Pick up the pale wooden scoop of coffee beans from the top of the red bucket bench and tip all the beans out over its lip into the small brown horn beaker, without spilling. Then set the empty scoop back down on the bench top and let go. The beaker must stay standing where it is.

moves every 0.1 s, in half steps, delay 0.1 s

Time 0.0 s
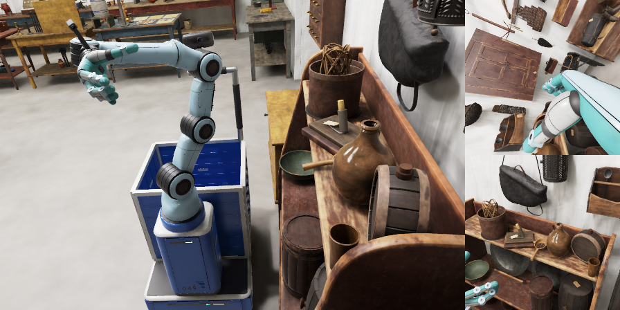C533 R431553443591485461467533411114t518487647i525624648m505625649r485625645l467623622e471593556

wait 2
Ri501500500r500488501l500497501
Ri502500500m502500500r500451492l502474508
Ri503500500r502431465l507437495
Rm502500500r503444438l509430461
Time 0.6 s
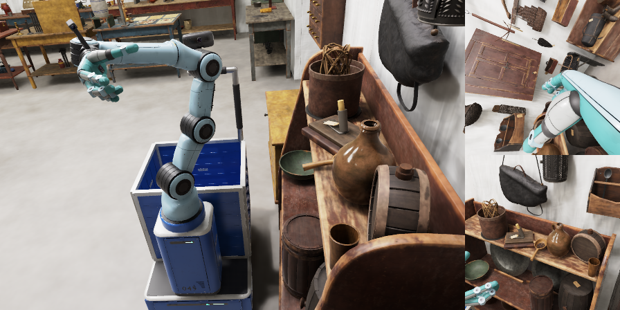C533 R431553443591485461467533411114t518487647i527624649m506625649r485587641l468603629e471593556

Rr503476447l506457446
Rl501490460
Rl500501485
Ri500499500r500500498l500502494
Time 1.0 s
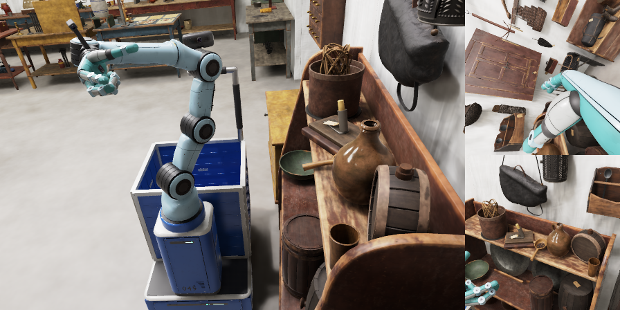C533 R431553443591485461467533411114t518487647i528624648m507625649r488548580l474545575e471593556

R513504499502500505500t500503501i500494501m500496500
R533510497505498510500t500507501i500491501m500493500
R561520497508494520500t500510501i500490500m500490500
R582530496509492527500t500510500i500490500m500490500
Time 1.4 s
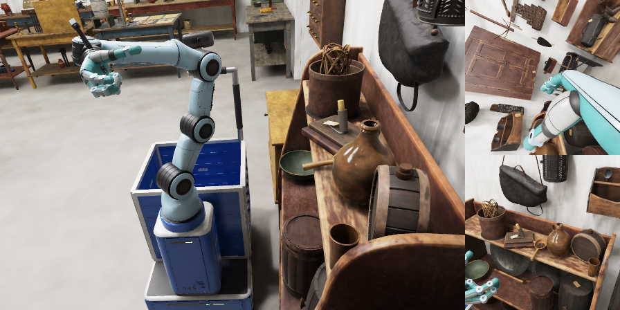C533 R435555442592489461467533412107t518493648i528615650m507619649r488548579l474547572e470594558

R595536497510490531500t500510500i500490500m500490500
R597538497507490532500t500510500i500490500m500490500
R594540498506490530500t500511500i500490500m500489500
R591540502504488529500t500511500i500490500m500489500
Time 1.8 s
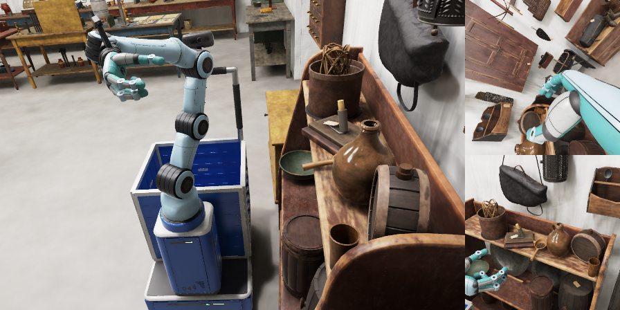C533 R450561442594506467467531411080t518506648i528602649m507605649r488548579l474547572e462596572

R588542505505488527500t500510500i500489500m500489500
R584542503503488527500t500510500i500490500m500490500
R586544504501488526500t500510500i500495500m500495500
R586546504501488526500t500502500i500497500m500495500
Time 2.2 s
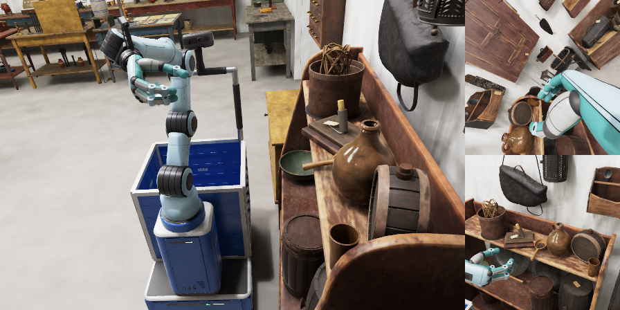C533 R465569443594521474468528409053t518519648i528589649m507592649r488548579l474547572e443597583

R587546506499488525500t500502500m500496500
R586548508497486526500t500502499i500497499m500498499l501500499
R588548509495486526500t500500499i500500499m501500500
R590552510495486526500t499500500
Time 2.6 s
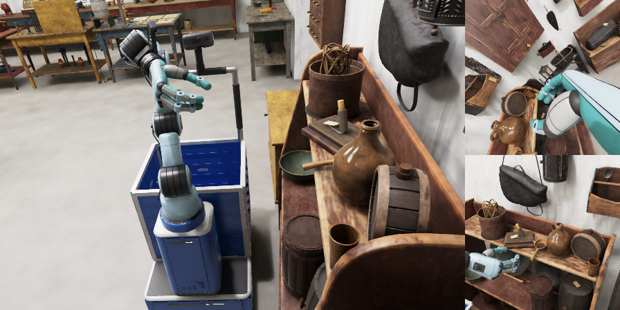C533 R479577444592535480471523407046t518523648i528586649m507588649r488548579l475547571e419597584

R596554512495486526500t500505500i500498500m500497500r500500499l500500499
R600558513493484525500t501512499i500495500m500494499r500500496l500500497
R607562516490482526500t500500501i500501501m500501500r500500499l500499500
R613568516488482527500t500496501m500502501r500500501l500500501
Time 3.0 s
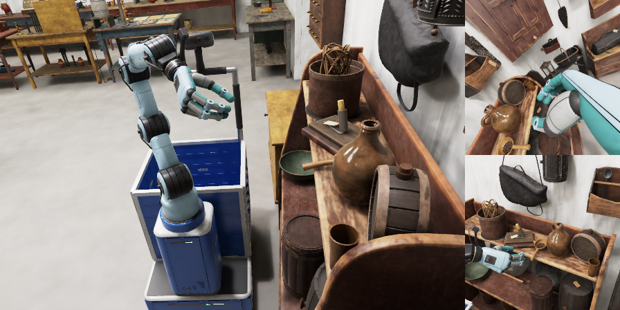C533 R494587446587547486476515404036t519530647i528583649m508584648r488548576l475547569e399595574

R617572517487484529500
R618576520485484531500i500501500
R618576522481486529500r500500501
R617578524479486528500
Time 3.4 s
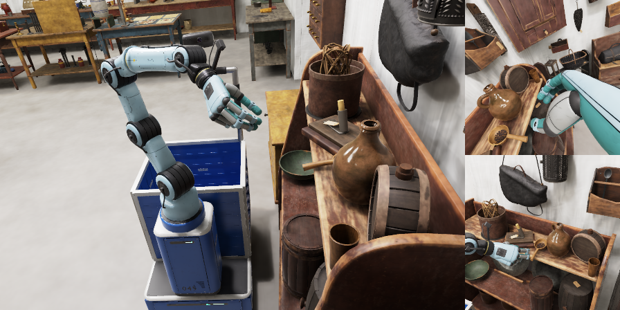C533 R513600450579561490483504401045t518524648i528587649m508587650r488548578l474547571e389591556

R619578524477488528500
R618578526477492528500
R618580526475496527500
R616578526471498526500
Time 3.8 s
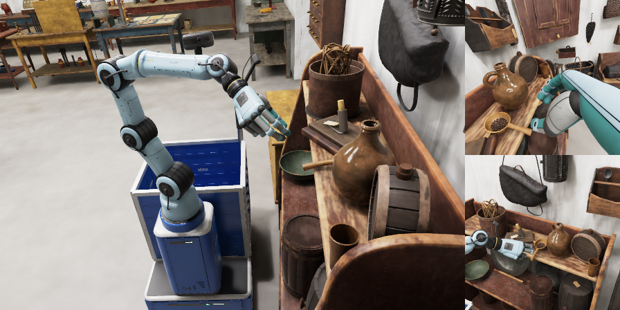C533 R532614454568572485490489401045t518524648i528587649m508587650r488548579l474547571e393587539

R606572524470500523500
R592564521471504521500
R570548517477506515500
R547532511484504509500
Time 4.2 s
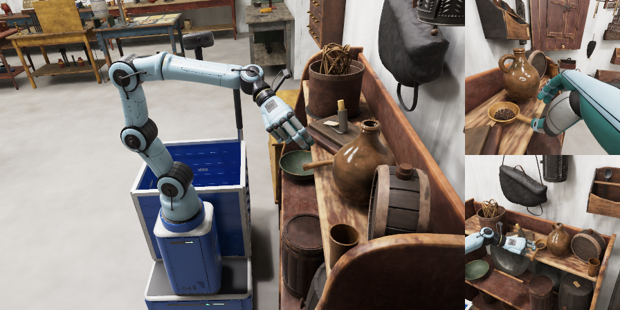C533 R549626457557577472491472404045t518524648i528587649m508587650r488548579l474547571e408584527

R525518507492502505500
hold
R504502501
hold
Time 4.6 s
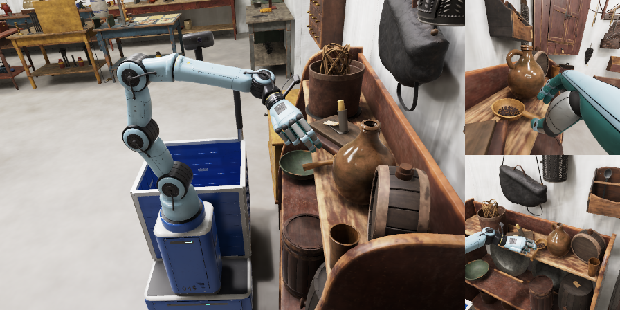C533 R553629458554577467491466406045t518524648i528587649m508587650r488548579l474547571e415584524

hold
R511514493500502504500t500502500i500499500m500498500
R524530486502506511500t500506500i500495500m500495500
R538550478502508518500t500506500i500494500m500494500
R542558473502508522500t500506500i500494500m500494500
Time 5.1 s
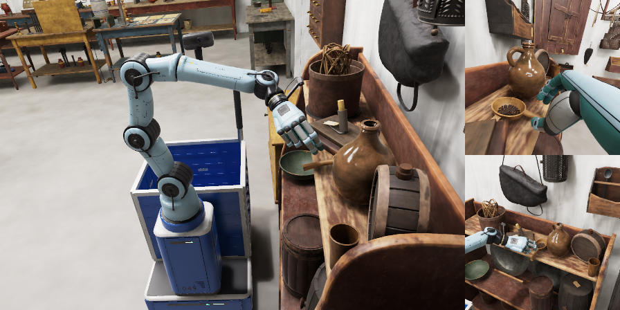C533 R555632457551579467491467406038t518528648i528584649m508584650r488548579l474547571e418584524

R537554475501508520500t500503499i500498499m500498499
R529544479502506518500t500509498i500495499m500495498r500501498l501500498
R518530485t499503500i500497500m500496500r500501500l501500500
R510518491t499502501i500497501m500496501
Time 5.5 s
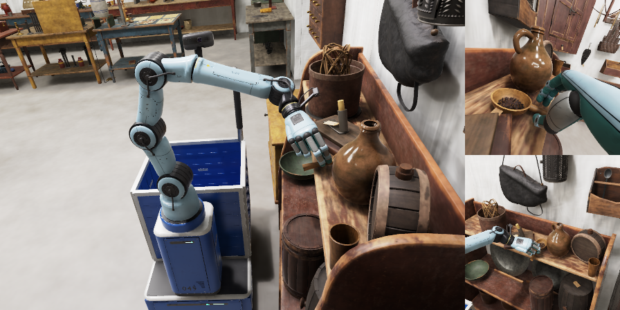C533 R561641453540585466491466406024t518536647i528578649m508578648r488548578l475547570e431584521

Rt500501501i500497501m500496501r500500501
Rt500504500i500495500m500495500
Rt500505500i500494500m500494500
Rt500505500i500494500m500494500
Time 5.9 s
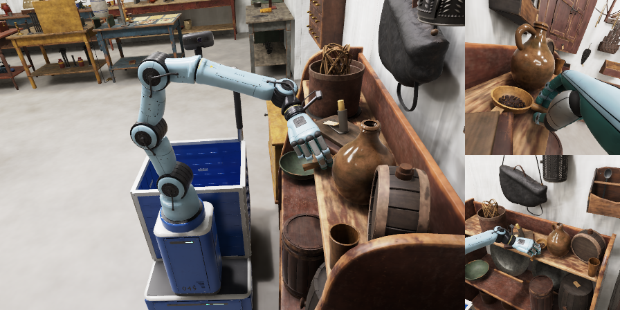C533 R562642452539585466491467406016t518538648i528573649m508572649r488548579l475547571e434584521

R500500500t500500499i500494500m500499500
Rt500505498i500497499m500497498
Rt501515495i499494497m499493496r500500497l500500498
Rt502524492i498491496m499489495l500500497
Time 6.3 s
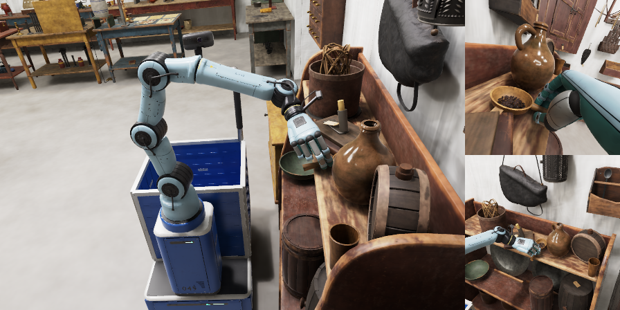C533 R562642452539585466491467406013t518539648i529569650m508570649r488548579l475547571e434584521

Rt503526491i498489496m499488495r500500496
Rr500500497l501501497
R500496500r500500497l501501497
R497484501r500500497l501501497
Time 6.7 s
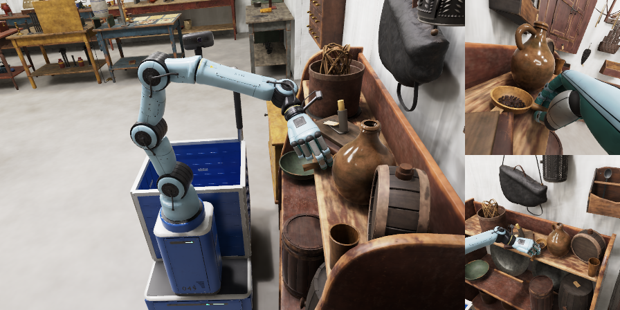C533 R562642452539585466491467406010t518541648i529570649m507570649r489548574l475548566e434584521

R493466502t503524491r500500497l500500497
R482446502r500501497l500500497
R473438503r500501497
R471446502r499501497l500501498
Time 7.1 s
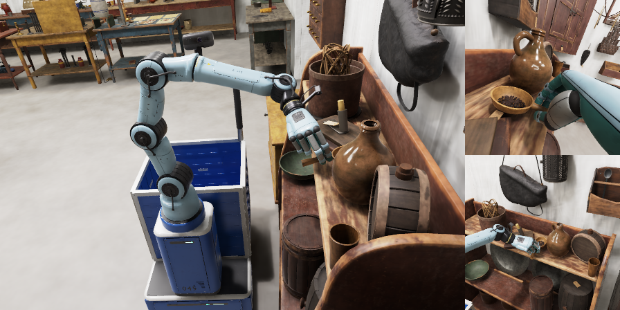C533 R560636452539585466491466406010t518541648i529570649m507570649r489549570l475548563e432583521

R476462502
R485480501
Ri497488495r500502499l500501499
hold
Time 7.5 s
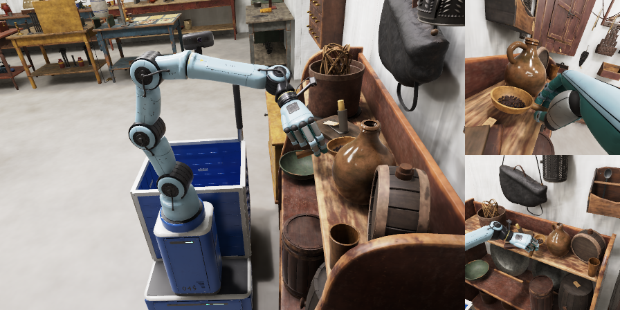C533 R557630452539585466491467406010t518541648i529570649m507570649r488549568l474549561e427583522

hold
hold
hold
hold
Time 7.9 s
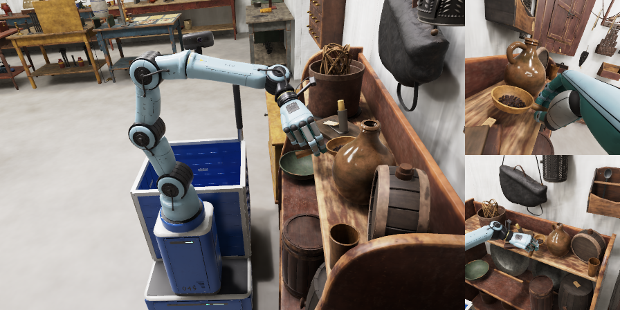C533 R556630453539585466491467406010t518541648i528570649m507569649r488551567l474550560e427583522

hold
R484494503500500504500
R466488505502498511500
R442476502503494520500
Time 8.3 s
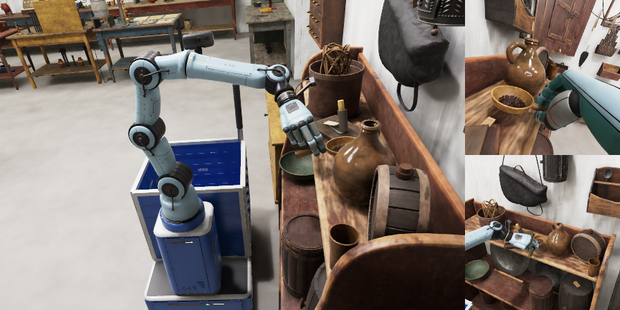C533 R555630453538586466491467406010t518541648i528570649m507569649r488551567l474550560e427583522

R426466494503488527500
R414456479503484533500
R410448461500480534500
R416444439498478535500
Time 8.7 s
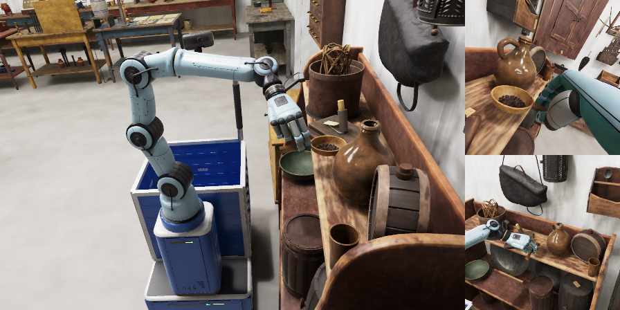C533 R543625451527591469503467406010t518541648i528570649m507569649r488551567l474550560e418582524

R424442423495476532500
R438442409492474529500
R450444399488474526500
R461448392487474525500
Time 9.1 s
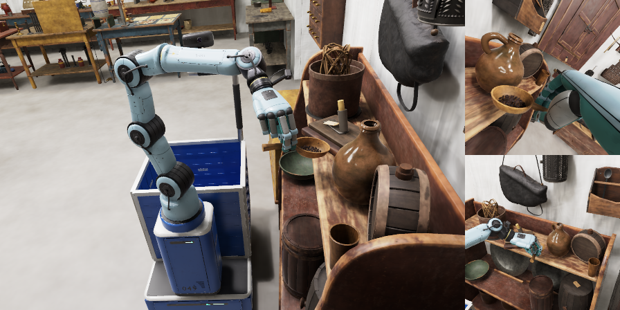C533 R530616438514594469522467408010t518541648i528570649m507569649r488551567l474550560e413582528

R469450386485476522500
R479452384484476520500t502523491i498488496
R484454381482476519500
R490456381482476519500
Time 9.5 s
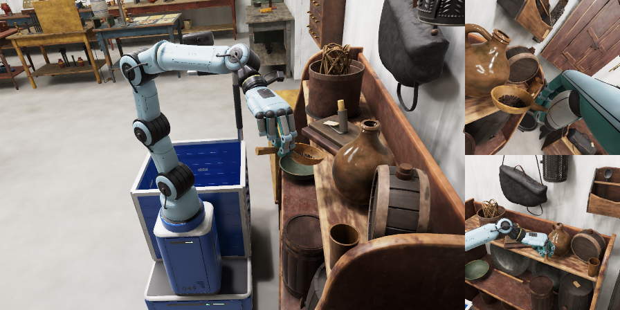C533 R525607419507593464539464415010t518541648i528570649m507570649r488551567l474550560e418581529

R495458381482476519500
R500462379483478517500
R502464377483478517500
R507468377483478517500
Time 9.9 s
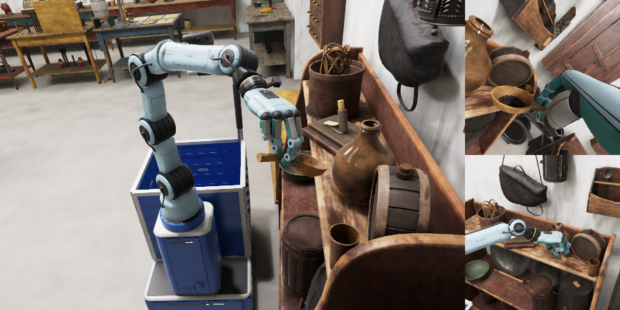C533 R524600399502590456554462425010t518541647i528570649m507570649r488551567l474550560e427580522

R509468378482476519500
R513470377482476519500
R516476376484478522500
R520478377484478522500
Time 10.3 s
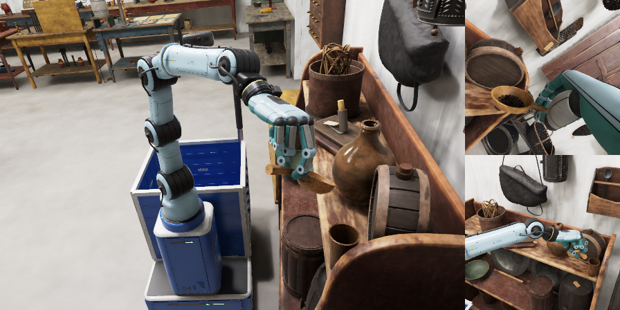C533 R526595378499586449568463437010t518541647i528570649m507570649r488551567l474550560e437580510

R521484378485478524500
R521490391487478523500
R519494407491482520500
R517498432494486515500
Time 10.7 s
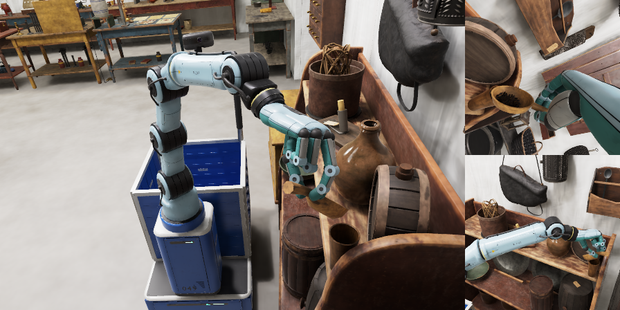C533 R530592358494581442580469449010t518541647i528570649m507570649r488551567l474550560e447584493

R513500454496490511500
R507500475
hold
hold
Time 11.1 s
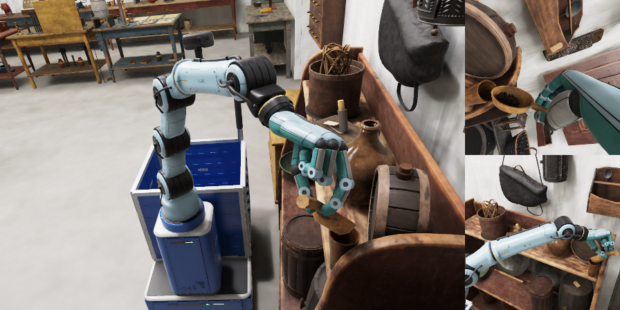C533 R532592350492580440585473454010t518541647i528570649m507570649r488551567l474550560e452588483

R500500500498500499500
hold
hold
hold
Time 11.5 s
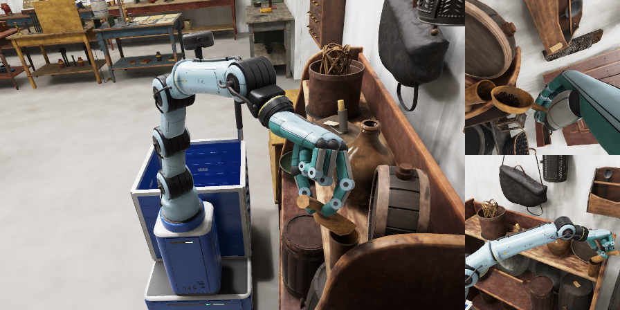C533 R532592350493579439584473454010t518541647i528570649m507570649r488551567l474550560e452588483

R506500502495496507500
R514502503491490512500
R523504506485482518500t501523492
R529506508479476522500
R531504514475474523500
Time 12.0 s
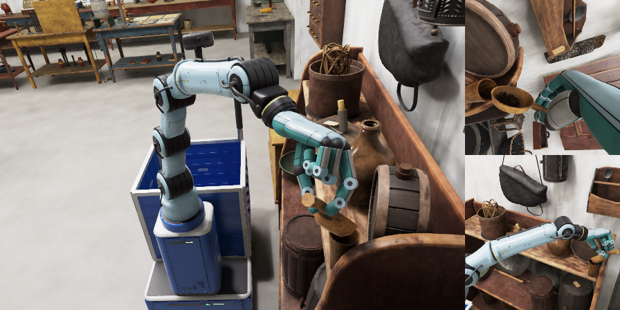C533 R533592350491576436588475459010t518541647i528570649m507570649r488551567l474550560e453588483

R531502515474474525500
R529502519473478522500
R528502521473480520500
R525500524474482518500
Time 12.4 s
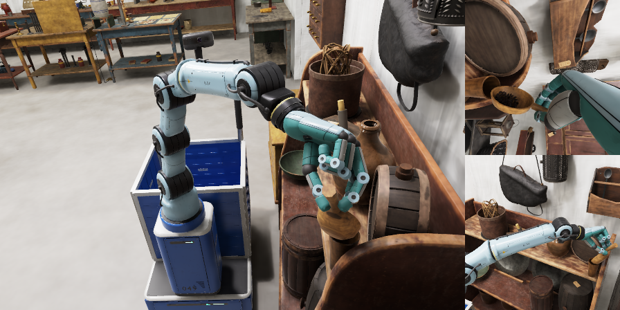C533 R538592352492564424595483475010t517541648i527570649m507570649r488551567l474550560e453587486

R521500523475484516500
R520502522475484516500
R519502524475484516500
R519504524475486516500
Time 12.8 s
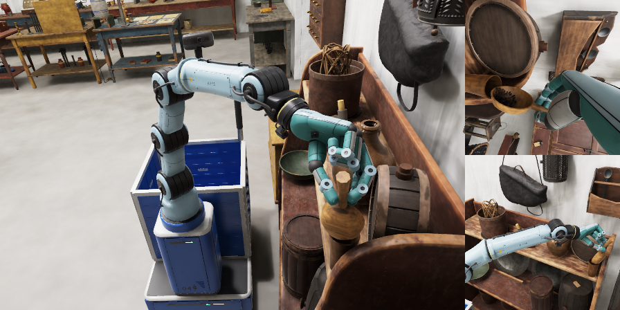C533 R542592356494551414599490487010t517541648i527570649m507570649r488551567l474550560e451586491

R516504525474486514500
R516504527474486514500
R514504526474486514500
R514508526474488514500
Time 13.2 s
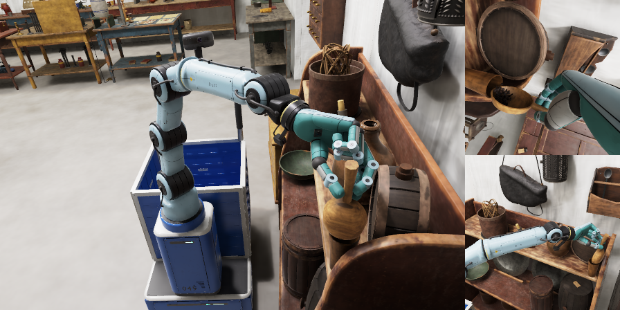C533 R545592359497537407600497496010t517541648i527570649m507570649r488551567l474550560e449584495

R512508526472488513500
R511508528472488513500
R510510529472488513500
R510512531472488513500
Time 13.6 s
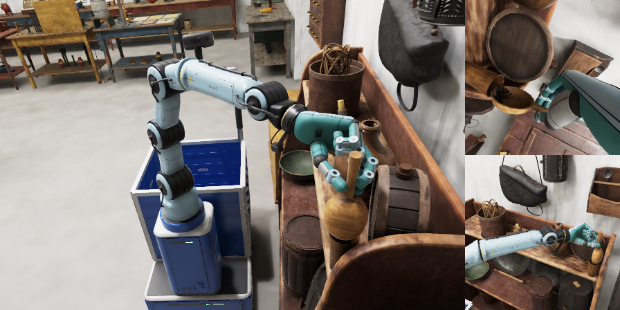C533 R548592363502522402600505503010t517541648i527570649m507570649r488551567l474550560e446583500

R508512531471488510500
R506516530471488510500
R506514530471490510500
R505516532471490510500
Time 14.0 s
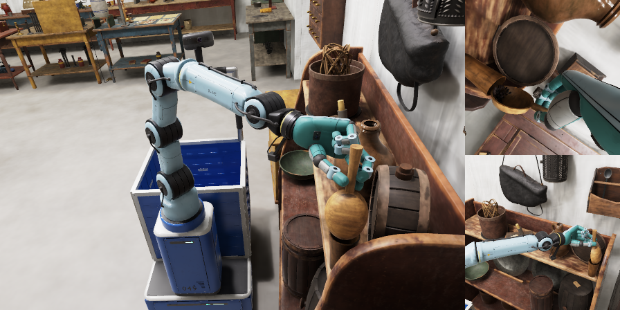C533 R549594368508505400599513508010t517541648i527570649m507570649r488551567l474550560e443583504

R505518532469490510500
R505524534467490509500
R505526534464490510500
R503526533464490510500
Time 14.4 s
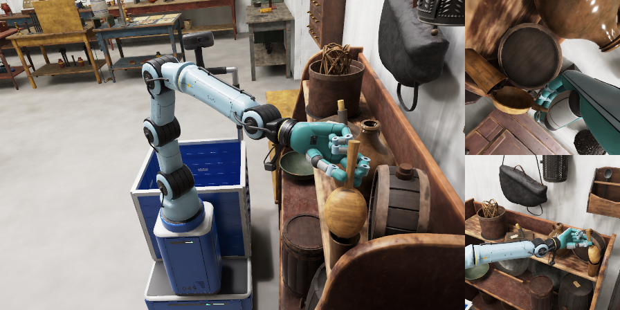C533 R550596374513488402597520511010t517541648i527570649m507570649r488551567l474550560e441583507

R502524529467492509500
R500522523474494507500
R500518517479494505500
hold
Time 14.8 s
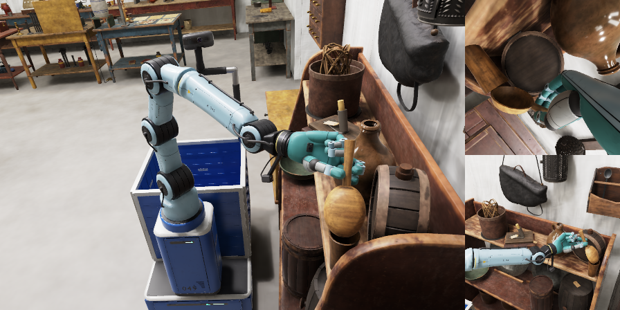C533 R551599379519470406596527511010t517541648i527570649m507570649r488551567l474550560e439583509

hold
R499502502t502523492m499487494
hold
hold
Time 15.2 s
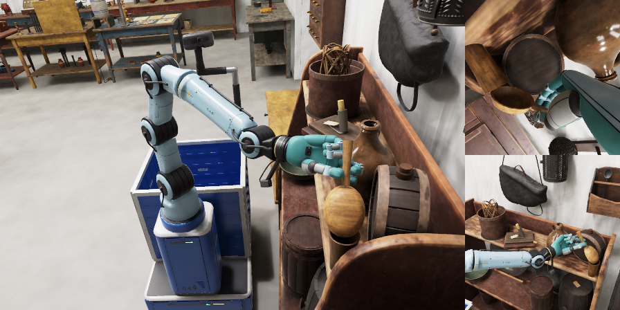C533 R551600380521465409595529511010t517541648i527570649m507569649r488551567l474550560e439584509

R495484502503502492500
R485472507507504486500
R472462519515508471500
R459462530523510460500
